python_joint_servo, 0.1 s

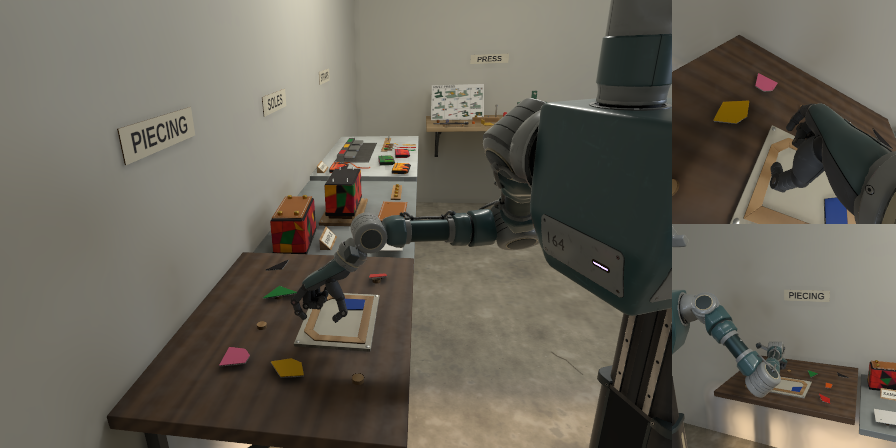R joints -36 35 32 116 44 -54 22, 345 -426 878, 9 20 -98, 90 -43 -1, 37, tips 15 11 113, 15 83 114, 7 43 74, -10 40 66, -22 39 60. Torso joints 794. Base. Camera 502 441 1446, -21 -91 -36, -97 24 -4
arm.servo_j([-0.635, 0.617, 0.555, 2.016, 0.768, -0.949, 0.384])
arm.gripper.move(0.037)
arm.move_thumb(0.015, 0.011, 0.113)
arm.move_index(0.015, 0.083, 0.114)
arm.move_middle(0.007, 0.043, 0.074)
arm.move_ring(-0.010, 0.040, 0.066)
arm.move_little(-0.022, 0.039, 0.060)
torso.move(0.794)
base.move(0.000, 0.000, 0.000)

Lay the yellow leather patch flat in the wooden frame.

arm.servo_j([-0.410, 0.408, 0.427, 2.110, 0.246, -1.220, 0.792])
